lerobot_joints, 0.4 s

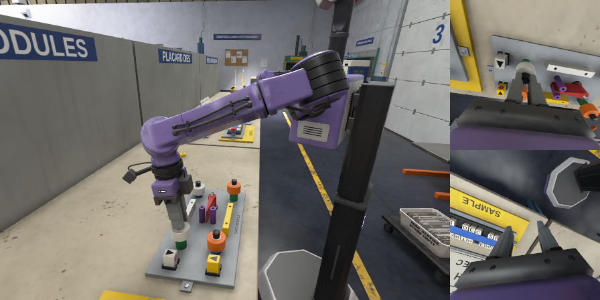R joints 110 61 74 114 -47 -106 21, 459 -239 1033, 0 0 -100, -90 43 0, 50. L joints 55 124 97 96 81 90 -29, 187 672 952, -13 -7 -99, 47 -88 0, 16. Torso joints 785. Base. Camera -170 977 1307, 56 -75 -35, -80 -60 2
{"right_j1.pos": 110.1, "right_j2.pos": 60.7, "right_j3.pos": 74.1, "right_j4.pos": 114.0, "right_j5.pos": -46.8, "right_j6.pos": -106.2, "right_j7.pos": 21.2, "right_grip.pos": 53, "left_j1.pos": 55.5, "left_j2.pos": 123.7, "left_j3.pos": 97.4, "left_j4.pos": 95.7, "left_j5.pos": 80.6, "left_j6.pos": 89.9, "left_j7.pos": -28.6, "left_grip.pos": 18, "t1.pos": 784.8, "forward.pos": 0.0, "left.pos": 0.0, "turn_left.pos": 0.0}

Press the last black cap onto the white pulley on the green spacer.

{"right_j1.pos": 110.0, "right_j2.pos": 60.6, "right_j3.pos": 74.0, "right_j4.pos": 114.0, "right_j5.pos": -46.9, "right_j6.pos": -106.1, "right_j7.pos": 21.3, "right_grip.pos": 53, "left_j1.pos": 55.4, "left_j2.pos": 123.7, "left_j3.pos": 97.6, "left_j4.pos": 95.5, "left_j5.pos": 80.6, "left_j6.pos": 90.0, "left_j7.pos": -28.7, "left_grip.pos": 37, "t1.pos": 785.3, "forward.pos": 0.0, "left.pos": 0.0, "turn_left.pos": 0.0}
